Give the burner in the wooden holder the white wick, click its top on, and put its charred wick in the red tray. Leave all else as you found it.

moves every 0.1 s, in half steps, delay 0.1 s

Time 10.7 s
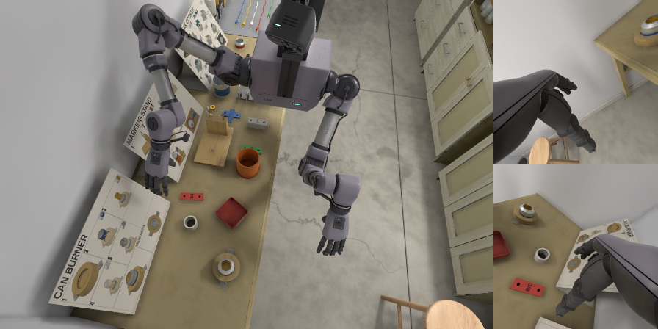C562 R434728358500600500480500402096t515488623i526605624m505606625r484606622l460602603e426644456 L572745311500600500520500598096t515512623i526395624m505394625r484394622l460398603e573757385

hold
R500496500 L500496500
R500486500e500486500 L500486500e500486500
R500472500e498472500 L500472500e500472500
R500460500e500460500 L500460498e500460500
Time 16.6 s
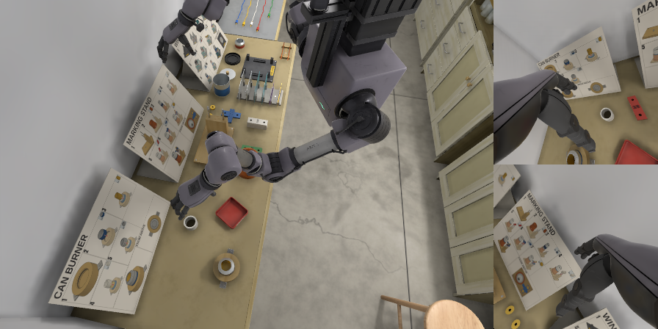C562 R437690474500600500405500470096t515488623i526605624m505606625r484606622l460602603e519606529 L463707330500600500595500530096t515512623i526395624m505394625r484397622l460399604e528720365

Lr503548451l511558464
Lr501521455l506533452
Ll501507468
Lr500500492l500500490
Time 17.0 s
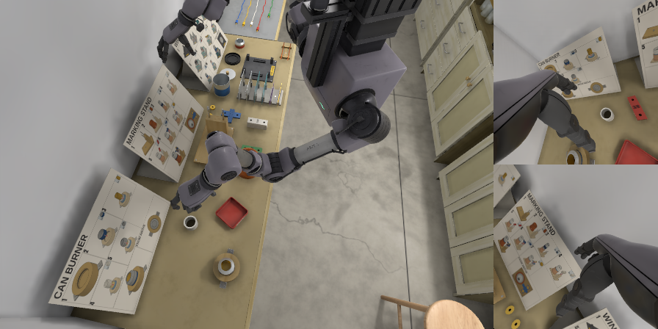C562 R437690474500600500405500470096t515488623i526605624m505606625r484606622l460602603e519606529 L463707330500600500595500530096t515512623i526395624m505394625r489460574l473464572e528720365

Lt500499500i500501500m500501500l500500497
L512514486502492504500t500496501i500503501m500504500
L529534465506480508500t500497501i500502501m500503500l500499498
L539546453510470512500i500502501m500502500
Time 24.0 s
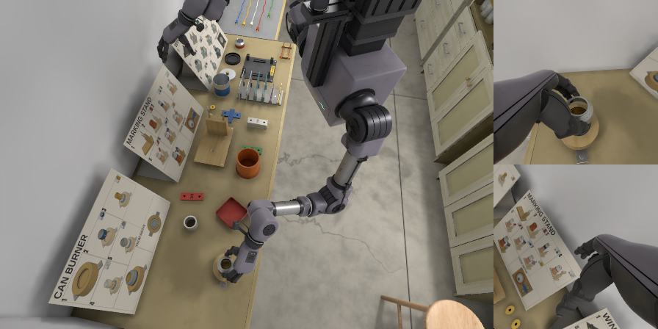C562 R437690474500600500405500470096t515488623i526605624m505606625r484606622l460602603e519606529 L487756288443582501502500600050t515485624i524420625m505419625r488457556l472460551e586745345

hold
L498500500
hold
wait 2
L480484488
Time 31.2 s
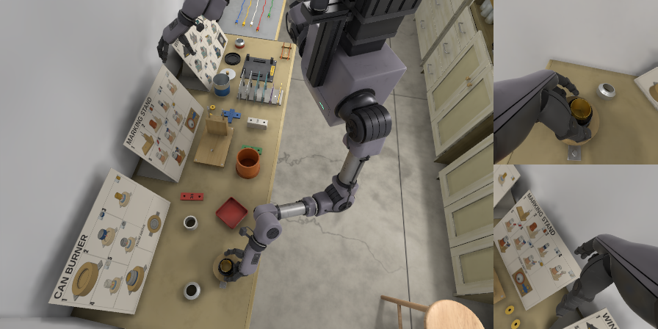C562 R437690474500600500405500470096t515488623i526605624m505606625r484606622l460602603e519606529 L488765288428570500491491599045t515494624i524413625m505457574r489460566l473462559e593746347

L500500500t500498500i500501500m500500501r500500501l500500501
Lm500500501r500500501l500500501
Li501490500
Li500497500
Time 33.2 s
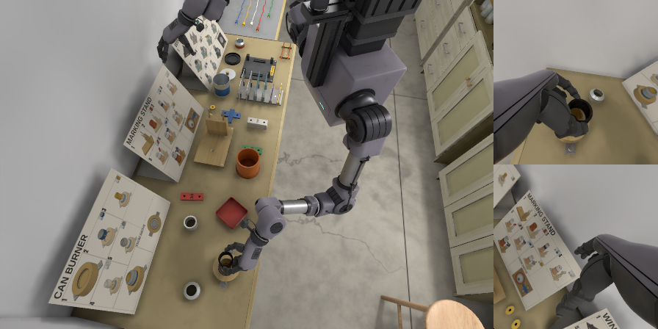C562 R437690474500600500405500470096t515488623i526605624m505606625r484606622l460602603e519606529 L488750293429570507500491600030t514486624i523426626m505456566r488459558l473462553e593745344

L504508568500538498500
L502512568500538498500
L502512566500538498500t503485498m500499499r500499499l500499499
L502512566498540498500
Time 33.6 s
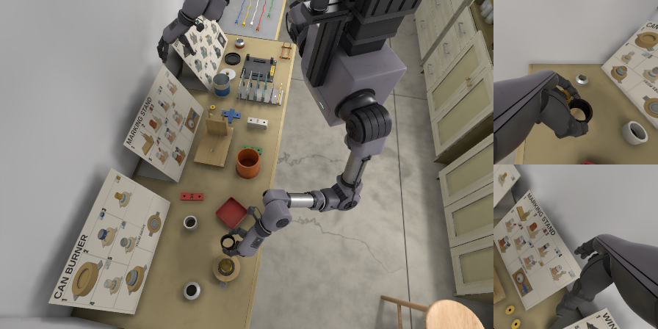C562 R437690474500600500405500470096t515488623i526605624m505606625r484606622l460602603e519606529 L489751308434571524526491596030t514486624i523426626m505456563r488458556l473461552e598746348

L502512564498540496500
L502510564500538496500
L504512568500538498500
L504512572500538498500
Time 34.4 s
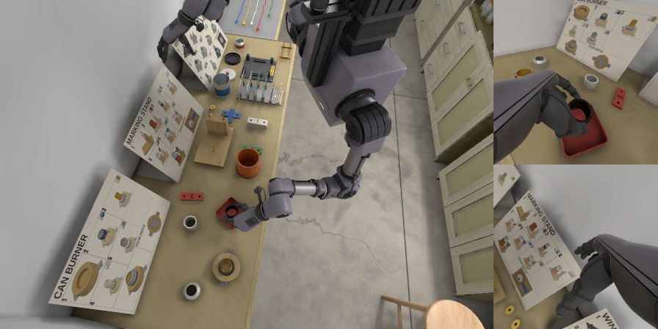C562 R437690474500600500405500470096t515488623i526605624m505606625r484606622l460602603e519606529 L491758338456574551569491572031t515486625i523426626m505455563r488457556l472460551e601748361

hold
L500500500
hold
L500510502
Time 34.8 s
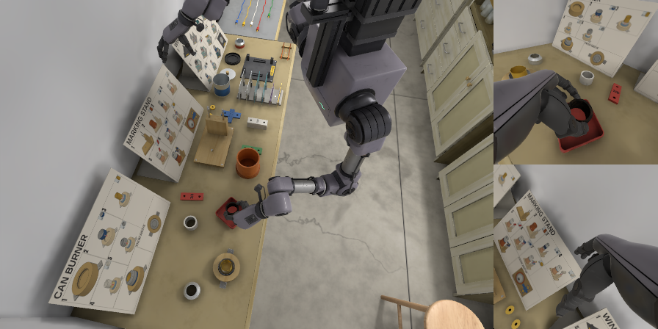C562 R437690474500600500405500470096t515488623i526605624m505606625r484606622l460602603e519606529 L491759339457574552570491571031t515486625i523426626m505455563r488457556l472460551e601748364

L502526502
L502534504
L502532502
L500528500
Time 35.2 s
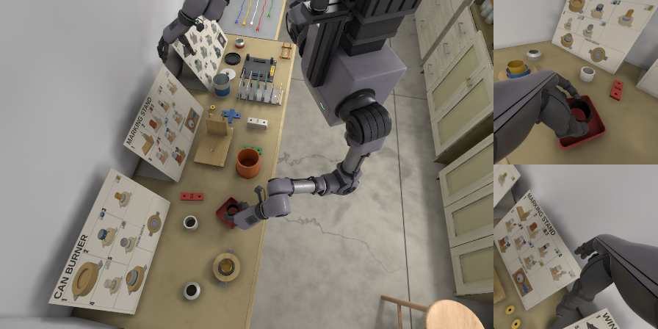C562 R437690474500600500405500470096t515488623i526605624m505606625r484606622l460602603e519606529 L492764340457574552570491571031t515486625i523426626m505455563r488457556l472460551e602748366

L502520498
L500512500
hold
hold
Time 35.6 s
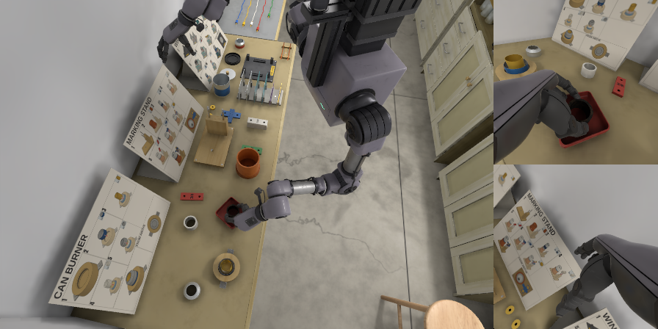C562 R437690474500600500405500470096t515488623i526605624m505606625r484606622l460602603e519606529 L492768340457574552570491571031t515486625i523426626m505455563r488457556l472460551e603748366

hold
Lt502489499i499512498
Lt501496500i500504500
Lt500501500i500499500
hold
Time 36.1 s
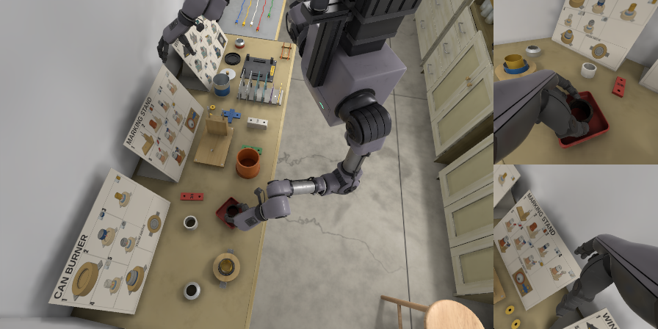C562 R437690474500600500405500470096t515488623i526605624m505606625r484606622l460602603e519606529 L492768340457574552570491571032t515487625i523425626m505455563r488457556l472460551e603748367

Lt500501500
Li500499500
Lt500503500i500497500
Lt500506500i501492500m500501503r500501503l500501502
Lt500508500i501490500m500501507r500502506l500501504
Lt500509500i501489500m500502507r500502506l500501504
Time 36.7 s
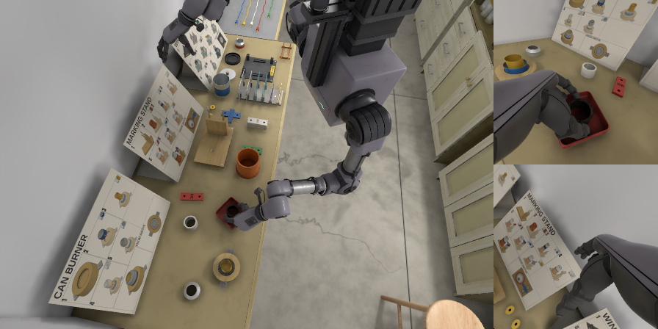C562 R437690474500600500405500470096t515488623i526605624m505606625r484606622l460602603e519606529 L492768340457574552570491571038t515491625i523420626m505456564r488458556l472461551e603748367

Lt500510500i501490500m500500506r500501506l500501505
Li500493500m500500504r500500504l500501504
Lt500502500m500499503r500500503l500501503
Ll500500502
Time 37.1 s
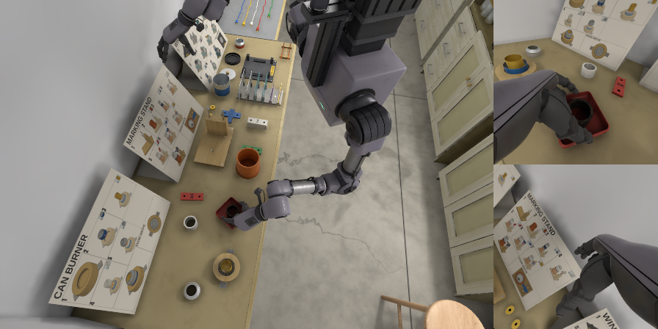C562 R437690474500600500405500470096t515488623i526605624m505606625r484606622l460602603e519606529 L492768340457574552570491571056t515503625i525407626m505457572r489460564l473462557e603748367

L500498500m500500501
L500478500m500500501
L494458496
L468456481504500502500
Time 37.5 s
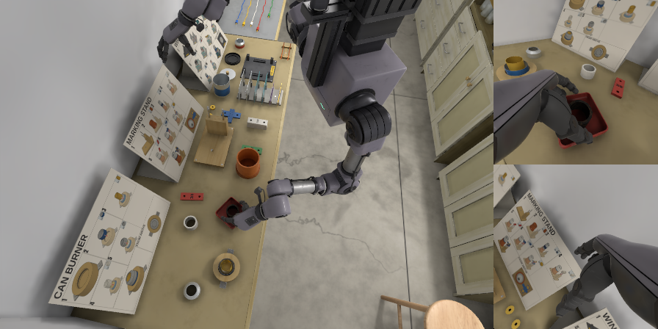C562 R437690474500600500405500470096t515488623i526605624m505606625r484606622l460602603e519606529 L492765340457574552570491571056t515502625i525406626m505457574r489460566l473462559e602748367

L439468467508500506500
L417480454510500508500
L411492450510500508500
L407498446510500508500
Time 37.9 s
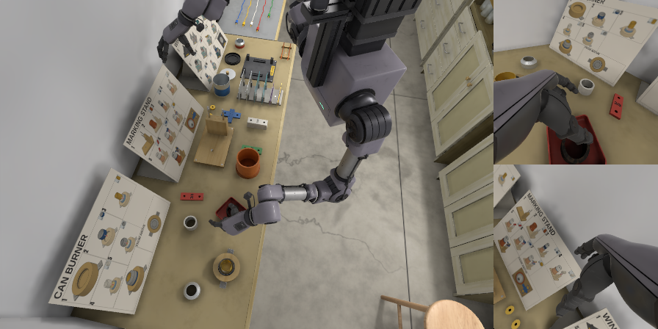C562 R437690474500600500405500470096t515488623i526605624m505606625r484606622l460602603e519606529 L479759333454569556570490570056t515502625i525406626m505456574r489460566l473462559e592748357

L409500448510498508500
L417504454506498506500
L431508462504498504500
L459506477
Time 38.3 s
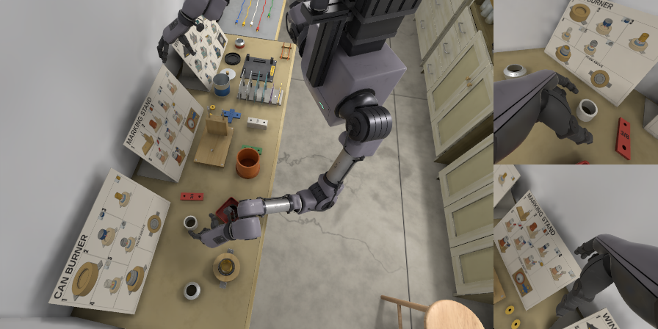C562 R437690474500600500405500470096t515488623i526605624m505606625r484606622l460602603e519606529 L460759323451563560571489570056t515502625i525406626m505456574r489460566l473462559e576744348

hold
hold
hold
L486518514
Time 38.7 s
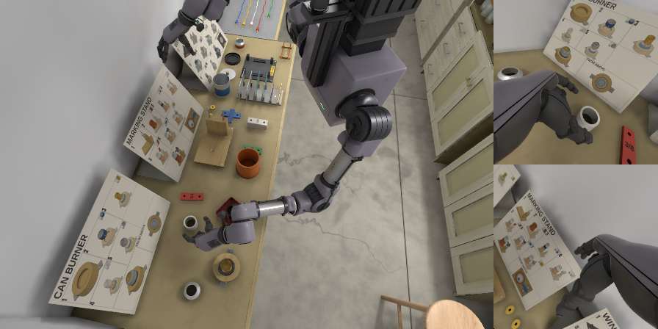C562 R437690474500600500405500470096t515488623i526605624m505606625r484606622l460602603e519606529 L457760321450563560571489570056t515502625i525406626m505456574r489460566l473462559e571742346

L475534527t500497500i499503500
L471540535t500493500i499507500
L475534527500500502500t500491500i499509500
L482528520t500498500i500502500
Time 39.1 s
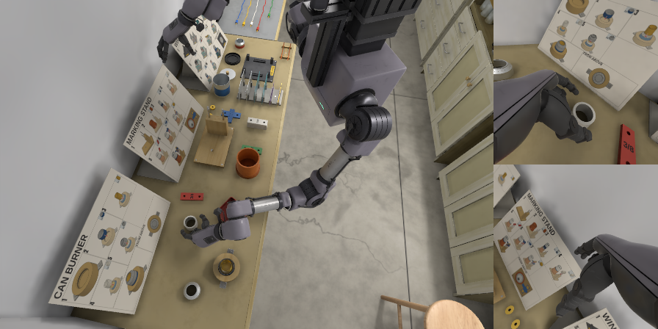C562 R437690474500600500405500470096t515488623i526605624m505606625r484606622l460602603e519606529 L453766326450563560571489570048t515497625i524411626m505456574r489460566l473462559e567743351

L488520514t500502500
L494510508t500500499i500501500
hold
Lt500497500
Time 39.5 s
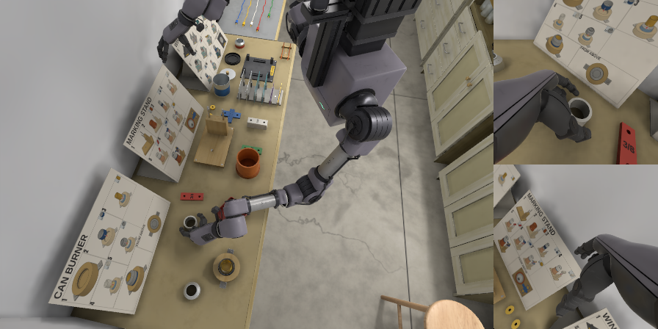C562 R437690474500600500405500470096t515488623i526605624m505606625r484606622l460602603e519606529 L450769329450562560571490570046t515495624i524413626m505456574r489460566l473462559e565743355

hold
Lt500492500i499507499m500500498r500500499l500500499
Lt500498500i500501500m500501500r500500501l500501500
Lt500496500i500503500m500501500r500501500
Lt500501500i500502500m500500501r500500501l500500501
Lt500497500i499506500
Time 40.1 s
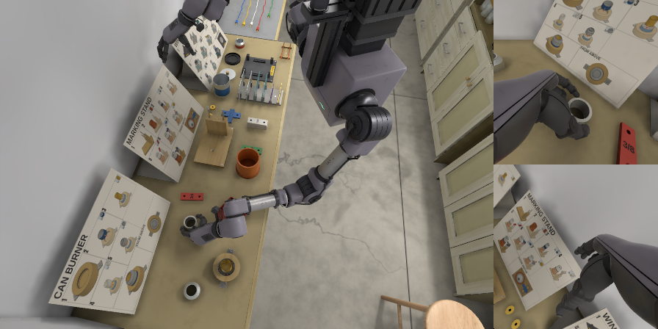C562 R437690474500600500405500470096t515488623i526605624m505606625r484606622l460602603e519606529 L450769329450562560571490570037t515489625i524418626m505457574r489460566l473463559e565743355

Lt500494500
Lt500491500i499505500
Lt500496500i499506500
Lt500499500i499506499m500500499r500500499l500500499
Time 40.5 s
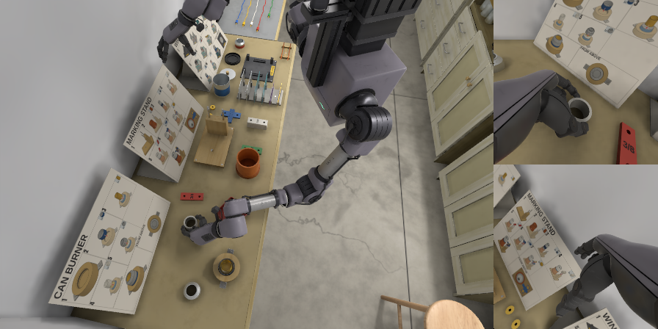C562 R437690474500600500405500470096t515488623i526605624m505606625r484606622l460602603e519606529 L450769329450562560571490570031t515485625i523422626m505457574r489460566l473462560e565743355

Lt501493499i499511498m500500497r500500497l500500497
Lt501486498i499514497
L502486498500498500500m500500497r500500497l500500497
L502462498500494500500t502484498i499515497m500500497r500500497
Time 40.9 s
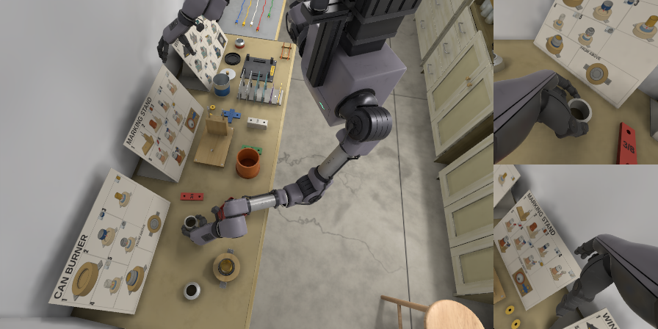C562 R437690474500600500405500470096t515488623i526605624m505606625r484606622l460602603e519606529 L450769329450563560571490570030t514486624i523425626m505457572r489460564l473462557e565743355

L512444488500486500500m500500497r500500497l500500498
L529436475500476500500m500500497r500500497l500500498
L545448459500468500500
L551468451500466500500m500500497r500499497l500499498
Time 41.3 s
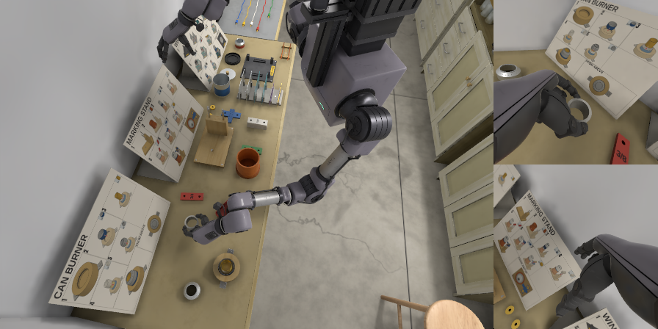C562 R437690474500600500405500470096t515488623i526605624m505606625r484606622l460602603e519606529 L454758325443563553561490579030t514485624i523425626m505457568r489460560l473462554e568744356

L553484447500464500500
L553490447500464500500m500500497r500499498l500499498
L553492449500464500500
L549492449500466500500m500499498r500499499l500499499
